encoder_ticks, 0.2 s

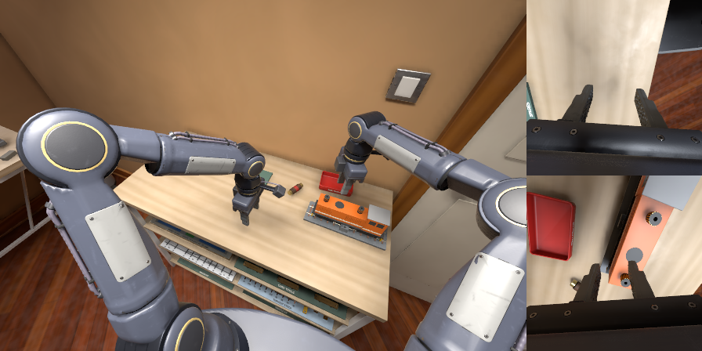R joints 8 50 42 70 -49 84 -66, 563 -118 155, 0 0 -100, -97 -23 0, 37. L joints 5 25 23 110 -34 58 -62, 410 151 116, 0 0 -100, -98 19 0, 57. Torso joints 448. Base. Camera 51 20 683, 67 17 -72, 25 -97 0
2134,2614,2530,2844,1489,3003,1302,37,2101,2327,2315,3304,1658,2711,1341,57,448,0,0,2048

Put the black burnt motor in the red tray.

2058,2698,2529,2743,1457,3024,1185,37,2101,2327,2315,3304,1658,2711,1341,57,448,0,0,2048
